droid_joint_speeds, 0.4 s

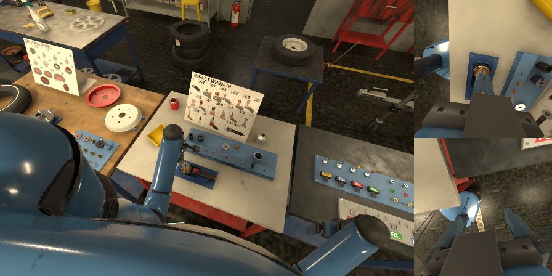R joints 36 -12 124 0 -112 -36, 291 -366 986, 0 0 -100, 0 -100 0, 94. L joints 10 -2 111 0 -109 79, 406 283 964, 0 0 -100, 100 -1 0, 2. Torso joints 819. Base. Camera 90 36 1733, 52 18 -83, 34 -94 1

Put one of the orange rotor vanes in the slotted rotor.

[0.00, 0.00, 0.00, 0.00, 0.00, 0.00, 0.00, -0.01, -0.01, -0.04, 0.00, 0.04, 0.01, 1.00, 0.000, 0.000, 0.000, 0.000]
